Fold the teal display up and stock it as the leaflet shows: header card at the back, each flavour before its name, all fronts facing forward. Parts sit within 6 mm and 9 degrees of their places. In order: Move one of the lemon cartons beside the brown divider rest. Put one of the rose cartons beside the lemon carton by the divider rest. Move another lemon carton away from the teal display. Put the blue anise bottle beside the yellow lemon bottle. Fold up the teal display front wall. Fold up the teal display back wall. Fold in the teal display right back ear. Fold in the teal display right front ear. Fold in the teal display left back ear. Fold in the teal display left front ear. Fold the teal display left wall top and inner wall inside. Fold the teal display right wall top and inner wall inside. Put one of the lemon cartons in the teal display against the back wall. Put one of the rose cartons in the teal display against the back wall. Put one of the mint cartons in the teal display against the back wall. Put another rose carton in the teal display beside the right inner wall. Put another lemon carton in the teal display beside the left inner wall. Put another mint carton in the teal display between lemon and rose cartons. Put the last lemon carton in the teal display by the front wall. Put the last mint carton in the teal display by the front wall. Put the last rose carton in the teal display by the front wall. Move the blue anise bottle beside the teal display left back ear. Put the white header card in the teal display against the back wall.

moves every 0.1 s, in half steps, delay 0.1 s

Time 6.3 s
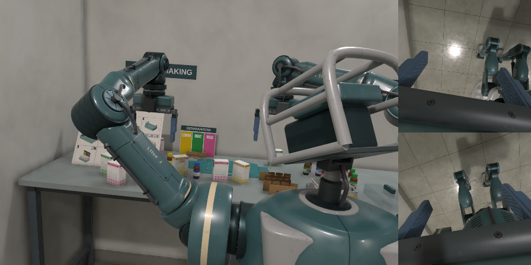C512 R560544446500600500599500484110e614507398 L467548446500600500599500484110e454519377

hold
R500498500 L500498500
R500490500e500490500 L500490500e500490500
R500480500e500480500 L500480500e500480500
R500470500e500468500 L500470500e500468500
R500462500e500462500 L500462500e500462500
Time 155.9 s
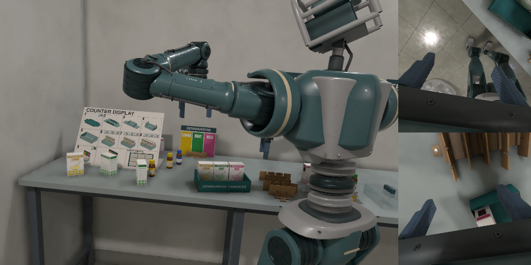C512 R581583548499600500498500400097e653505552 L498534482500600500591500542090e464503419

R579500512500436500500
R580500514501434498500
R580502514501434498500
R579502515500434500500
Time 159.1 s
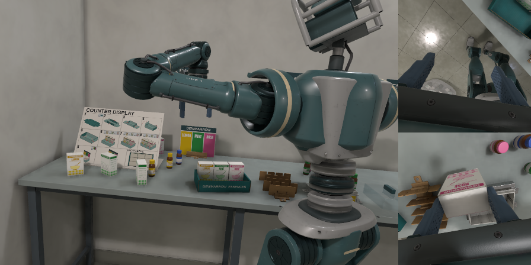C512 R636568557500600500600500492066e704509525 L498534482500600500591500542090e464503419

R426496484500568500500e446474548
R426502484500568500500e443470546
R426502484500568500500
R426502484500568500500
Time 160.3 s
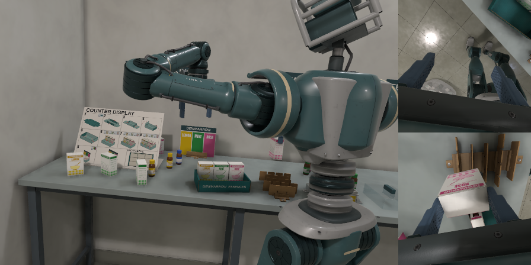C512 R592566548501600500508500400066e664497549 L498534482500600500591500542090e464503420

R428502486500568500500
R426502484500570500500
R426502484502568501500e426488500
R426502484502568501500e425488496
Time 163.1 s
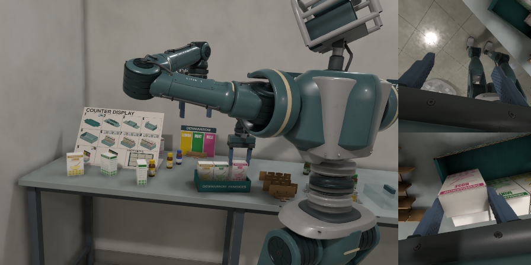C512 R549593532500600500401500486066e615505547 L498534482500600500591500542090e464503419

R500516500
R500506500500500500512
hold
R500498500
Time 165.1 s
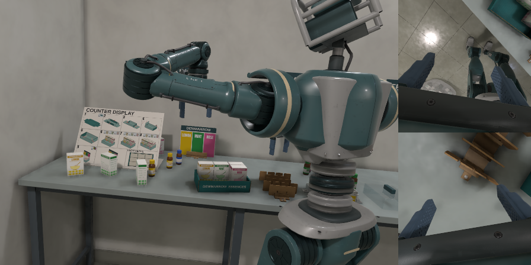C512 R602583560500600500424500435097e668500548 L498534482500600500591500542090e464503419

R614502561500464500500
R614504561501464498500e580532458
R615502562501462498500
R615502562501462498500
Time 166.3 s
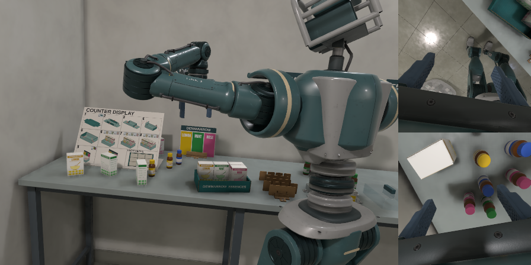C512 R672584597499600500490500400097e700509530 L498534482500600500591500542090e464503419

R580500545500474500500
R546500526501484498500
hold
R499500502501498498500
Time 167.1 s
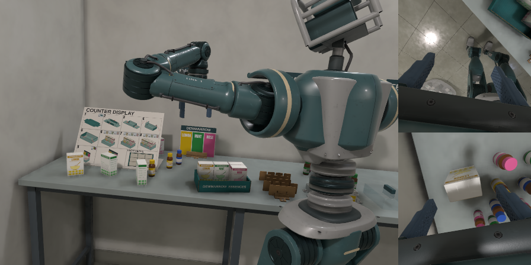C512 R688585606500600499509499400091e696511534 L498534482500600500591500542090e464503419

R495564503
R496558502500498500477
R499536502
R500514500
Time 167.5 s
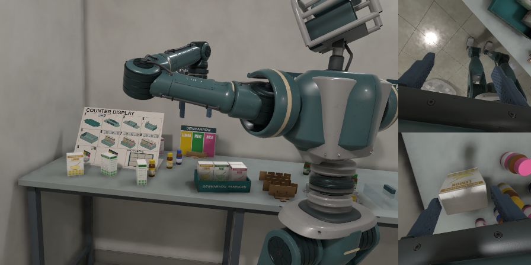C512 R687597606500600499510499400074e693515536 L498534482500600500591500542090e464503419

hold
hold
hold
R500464500
R500422500
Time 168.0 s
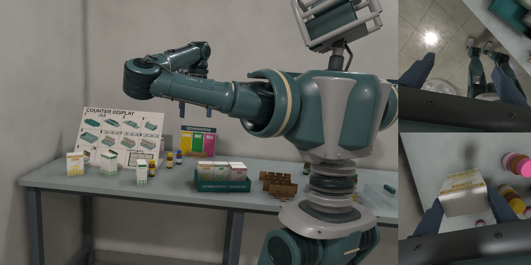C512 R687598606500600500510500400066e692516536 L498534482500600500591500542090e464503419

R499388502
R495378496500502500500e520460480
R470384485500508500500e521460476
R439406469500516500500
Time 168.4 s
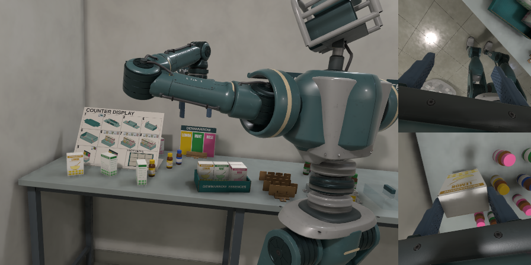C512 R687577606500600500510500400066e697509533 L498534482500600500591500542090e464503419

R410446454500522500500
R389480445500526500500
R380500440499530502500
R379504438499530502500
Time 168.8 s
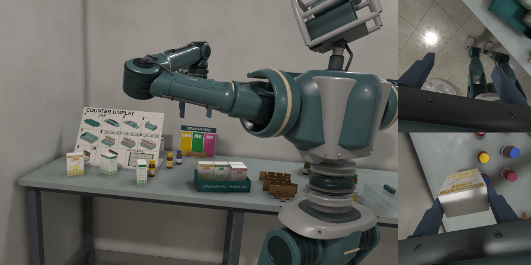C512 R670564597500600501495501400066e701506528 L498534482500600500591500542090e464503419

R379504438499530502500e480482517
R379504438499530502500
R379502438499530502500
R380504437499530502500
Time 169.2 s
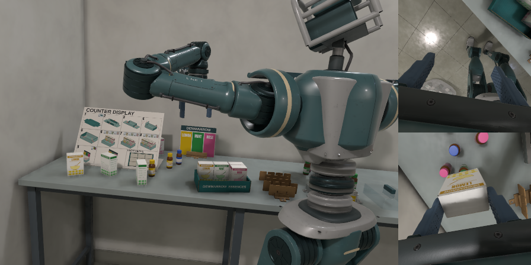C512 R645565585500600501473501404066e698503531 L498534482500600500591500542090e464503419

R380502440499530502500
R379502438499530502500e432474542
R379502438499530502500e425472541
R382502438500530500500e415474541
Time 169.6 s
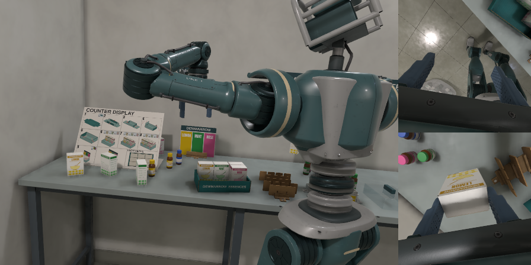C512 R620565572500600500454500411066e686499539 L498534482500600500591500542090e464503419

R383502440500530500500e405476537
R382502438499530502500
R380502440499530502500
R382500441499530502500
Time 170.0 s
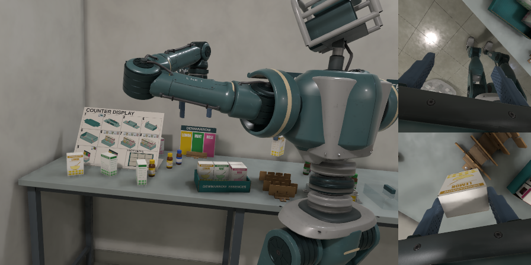C512 R595566559500600500436501423066e667494547 L498534482500600500591500542090e464503419

R396502446500526500500
R416500457500522500500
R451500474499514502500e449492498
R482500490
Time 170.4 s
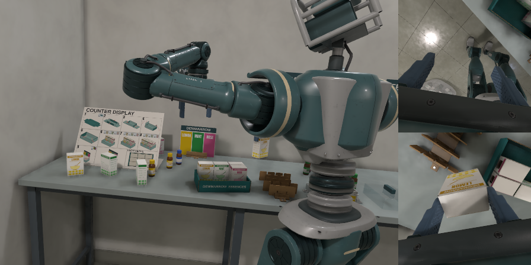C512 R573566548501600500423501437066e645492550 L498534482500600500591500542090e464503420

hold
hold
hold
hold
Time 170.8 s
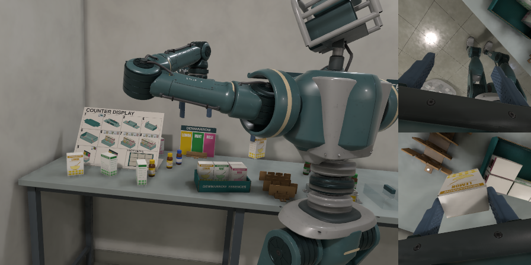C512 R571566547500600500421500439066e643491550 L498534482500600500591500542090e464503420

B500501500
B500503498
B500506496
B501509494
B501512492
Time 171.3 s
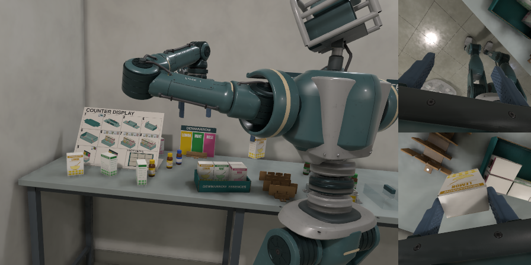C512 R570566546500600500421500439066e643491549 L498534482500600500591500542090e463503420

B501515490
B501518488
B502521486
B502523485
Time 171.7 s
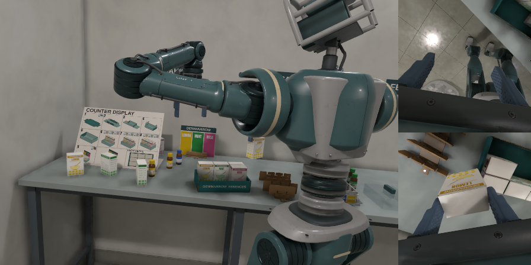C512 R568566545500600500419500441066e640491546 L493534483500600500592500539090e457503421

B502525483
B502528481
B503531480
B503532479
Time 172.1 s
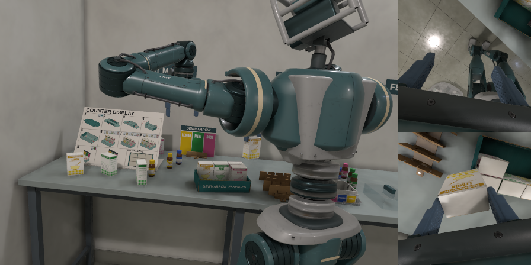C512 R563566543500600500416500445066e635491540 L485534485500600500594500535090e446503425

B503534477
B503536476
B503537476
B504538475
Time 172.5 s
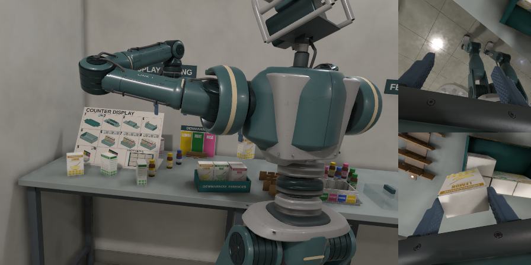C512 R556566540500600500413500451066e628491532 L475534487500600500596500528090e432503430

B504539474
B504540473
B503541473
B504541473
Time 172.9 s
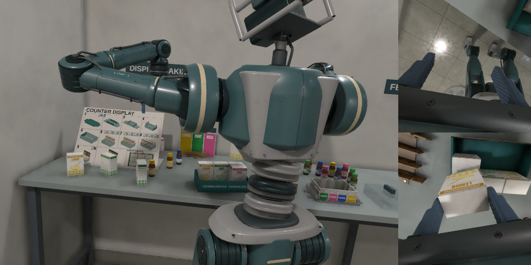C512 R549566538500600500410500457066e619491525 L465534491500600500598500522090e416503438

B504541473
B504540473
B503540473
B503540473
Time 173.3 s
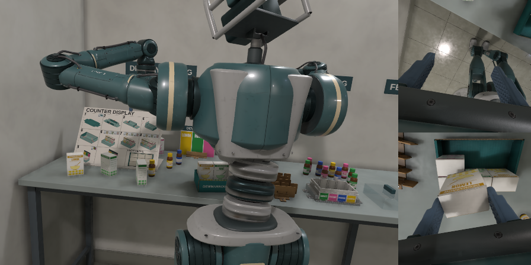C512 R540566536500600500406500465066e610491517 L451534496500600500599500513090e400503447

B504539474
B504537475
B503536476
B503535477
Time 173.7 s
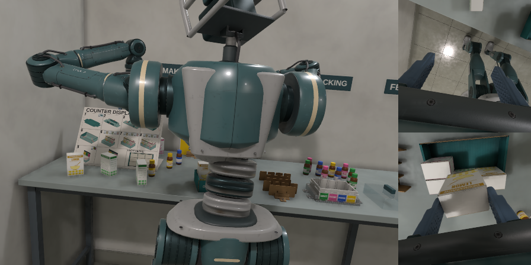C512 R531566535500600500404500472066e600491511 L440534502500600500600500506090e385503456

B503533479
B503531480
B502528481
B502526482
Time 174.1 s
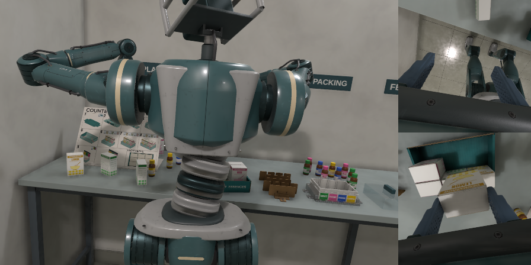C512 R524566534500600500402500479066e591491506 L431534507500600500600500499090e373503465

B502524484
B502522486
B501519488
B501515490
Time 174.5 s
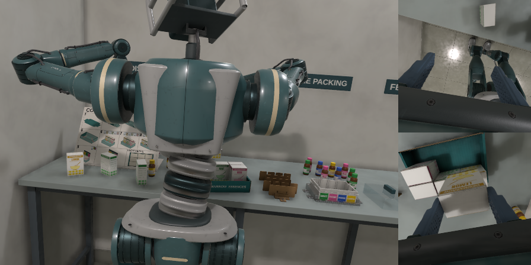C512 R519566534500600500401500483066e584491502 L425534512500600500600500494090e365503473

B501512491
B501509493
B500507495
hold
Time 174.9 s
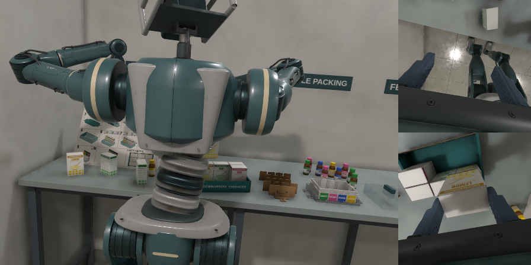C512 R517566534500600500401500486066e581491501 L422534514500600500600500492090e361503477

hold
hold
R502500501
hold
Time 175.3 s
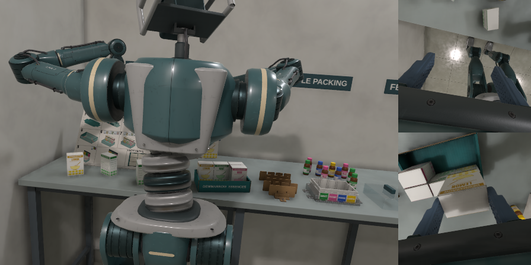C512 R516566534500600500401500486066e580491500 L421534514500600500600500491090e360503477

hold
hold
hold
R495504472
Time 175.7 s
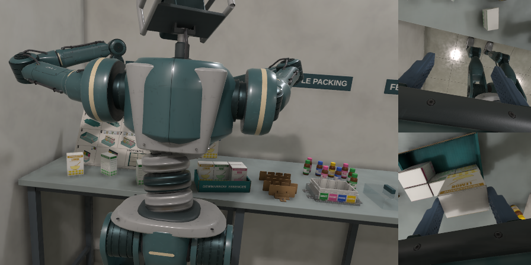C512 R516566534500600500401500486066e580491500 L421534514500600500600500491090e360503477

R492512448
R494524458
R497536485500498500500
R500546500
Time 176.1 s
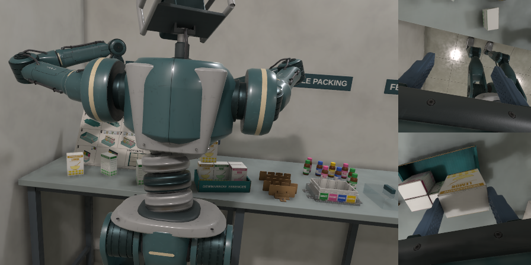C512 R515570527500600500401500486066e582491500 L421534514500600500600500491090e360503477

R503550503
R503550503
R503550503
R500552503
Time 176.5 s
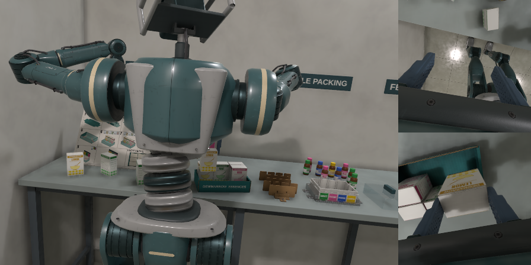C512 R515580527500600500401500485066e581496502 L421534514500600500600500491090e360503477

R500554503
R497554500e488524511
R494550500e485522511
R497540500e491520508
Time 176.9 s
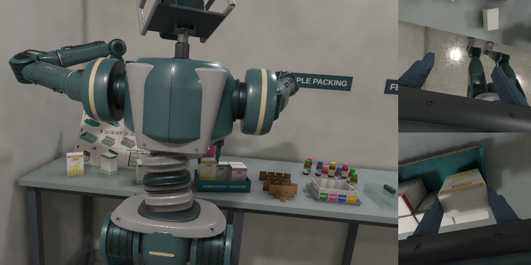C512 R515592528500600500401500486066e579502504 L421534515500600500600500491090e360503477

R500530500e493514505
R500518500e495506503
R500506500500500500512e499506502
Re500502500
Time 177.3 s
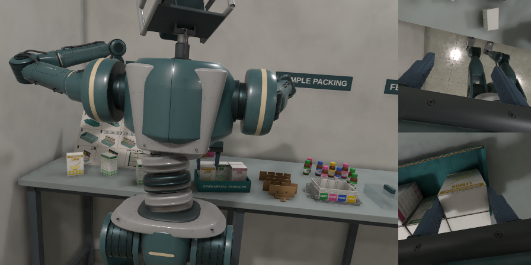C512 R515597528500600500401500485066e577506505 L421534515500600500600500491090e360504477

R500498500
hold
hold
hold
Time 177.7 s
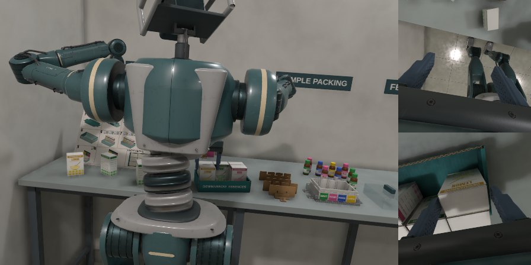C512 R515597528500600500401500485078e577506505 L421534515500600500600500491090e360504477

R500462500 L512526508500518500507
R504426498500494500512 L525554514500536500500
R516412493500474500500 L534572519500550500500
R531418485500450500500 L537580521501556498500
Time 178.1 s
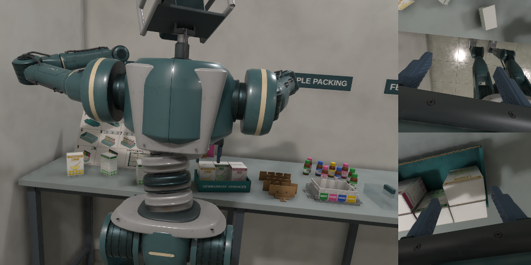C512 R515587528500600500402500482084e579502504 L424542516500600499597500475097e361505479

R538434480500436500500 L540584521501560498500
R539452479500434500500 L541584522501560498500
R541460480500432500500e544482464 L540584524501560498500e526516541
R541462480500432500500e543484463 L539584523501558498500
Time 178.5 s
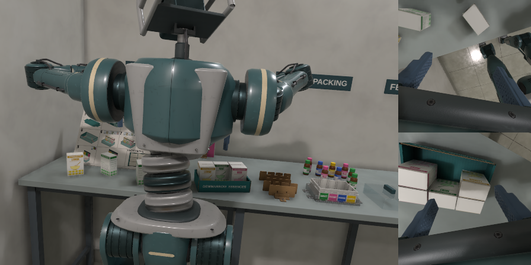C512 R523574523499600500419500441090e588495497 L433559521500600499577500436097e365509487

R542462478500432500500e542488460 L539582523501558498500
R541462477500432500500e541492459 L539582523501558498500
R541462480501432498500 L534576521501552498500
R541462480500432500500 L530564518501544498500
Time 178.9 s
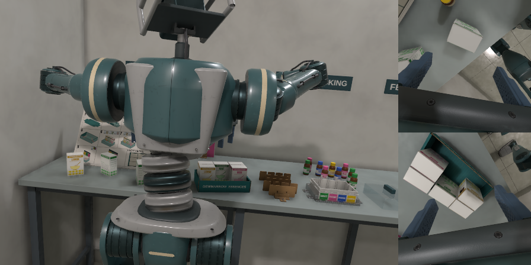C512 R532566519499600500458500409090e597492488 L441577526500600499544499410097e371514496

R542462478500432500500 L518536510500526500500
R542462478500432500500 L507512504500510500500
R539460479500432497500
R539460479500432497500e531498455
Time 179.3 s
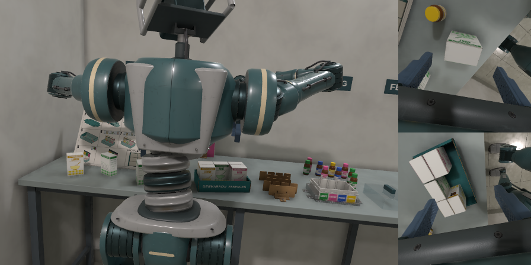C512 R541558514499600500505500400090e605493478 L444584528500600499528499404097e375517501

R541462480500432500500e528500452
R541462480500432500500e528504452
R541462480500432500500e525508456
R541462480500432500500
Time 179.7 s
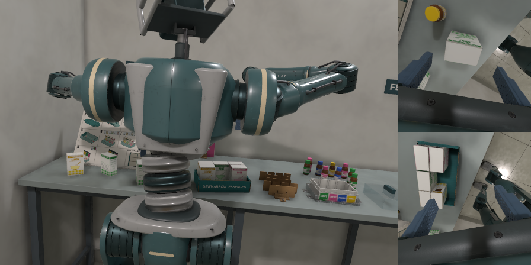C512 R550549510500600501552501415090e611493469 L444584528500600499528499404097e375517501

R542462478498432499500
R541462477498432499500
R541462480500432500500
R540462481500432500500
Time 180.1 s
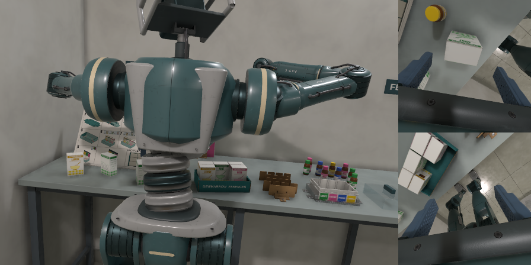C512 R558541505500600500587500450090e616496459 L444584528500600499528499404097e375517501

R537466482501438498500
R530470483501448498500
R519482490498468499500
hold
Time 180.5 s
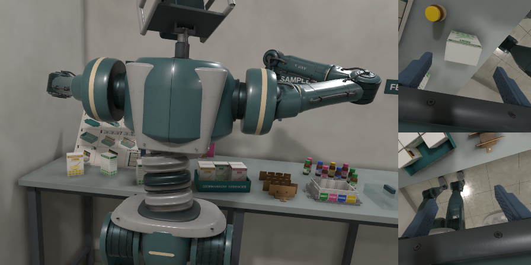C512 R565534501500600501599500489090e619499452 L444584528500600499528499404097e375517501

hold
hold
L497522503502500501494
L498546506503500500490
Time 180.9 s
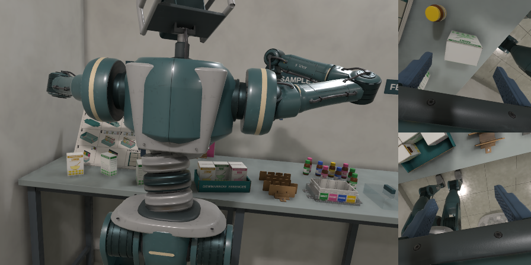C512 R566534501500600500600500491090e619499452 L444584528500600499528499404097e375517501

L499556504
L500548503500500500477
L500530503
L500514500
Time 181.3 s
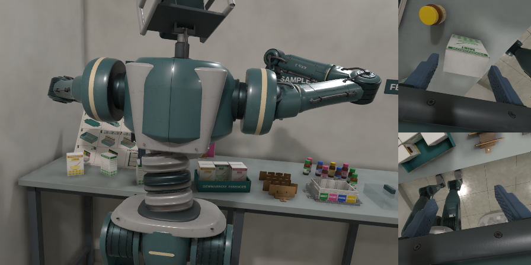C512 R566534501500600500600500491090e619499452 L444594529500600500528500404074e376521501

hold
hold
L500466500
L500426500
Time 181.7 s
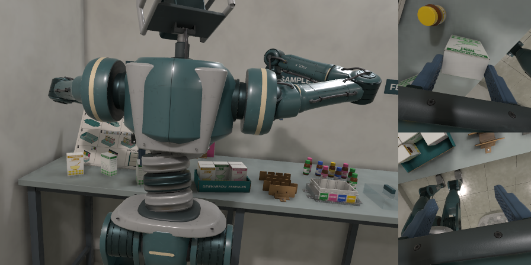C512 R566534501500600500600500491090e619499452 L444595529500600500528500404066e377522501

Re499500502 L500392503e490452494
Re501492493 L504380501500502500500e494446498
L527384502500516500500e512450513
L554404504500532500500e537460534
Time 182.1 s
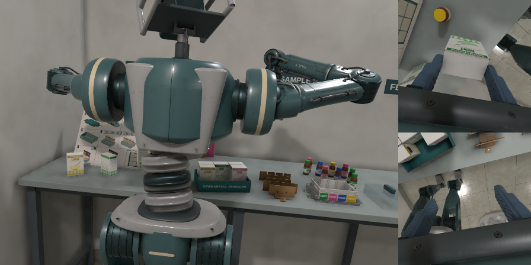C512 R566534501500600499600500491090e619499452 L444575529500600500528500404066e375514500

L584444509500548500500e568472556
L607480510500560500500
L616500509500564500500
L616504509501566498500
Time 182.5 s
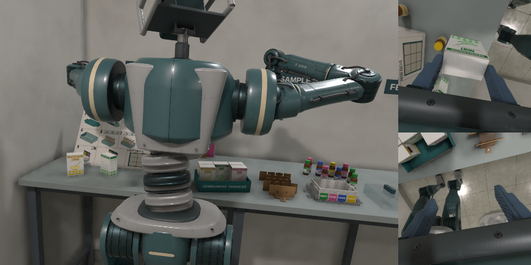C512 R566534501500600500600500491090e619498451 L464562531499600500490500400066e388508511

L614506511501566498500
L616506512501566498500e608500537
L616506512500566497500e610502528
L616506512501566498500e612506520
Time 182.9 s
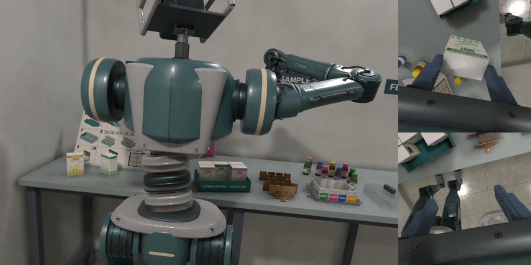C512 R566534501500600500600500491090e619498452 L488563533499600500445500416066e411508521

L616506509501566498500e614508511
L616504512501566498500e615506501
L616504512503564497500e617506492
L613508513503562497500e612508483
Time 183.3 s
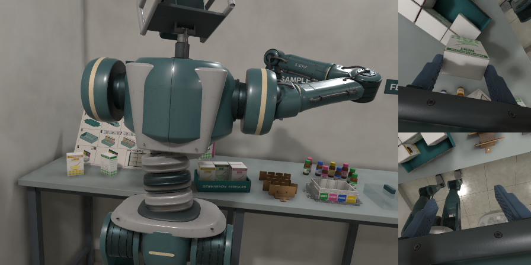C512 R566534501500600500600500491090e619498451 L509564535499600500415499447066e435510523

L594518510503554497500e599512480
L570526510501542498500e574518479
L536522507501522498500e537512487
hold
